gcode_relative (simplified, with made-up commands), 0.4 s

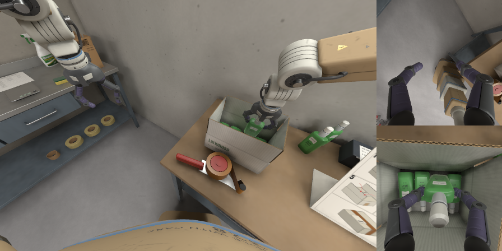R 483 -261 166, 32 -18 -93, -49 -87 0, 54, tips 0 -36 146, 0 35 146. L 441 333 280, 17 7 -98, 38 -92 0, 70, tips 0 44 146, 0 -43 146. Base. Head 4 48. Camera 98 6 564, 66 5 -75, 7 -100 0

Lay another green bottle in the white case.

T1 G91 G1 X10.0 Y-6.3 Z-44.0 A0.0 B0.0 C0.0 S38.6
T1 M100 (thumb) 0.0 -1.3 -0.7
T1 M100 (index) 0.0 1.0 0.0
T2 G91 G1 X0.2 Y-0.3 Z0.0 A0.0 B0.0 C0.0 S69.9
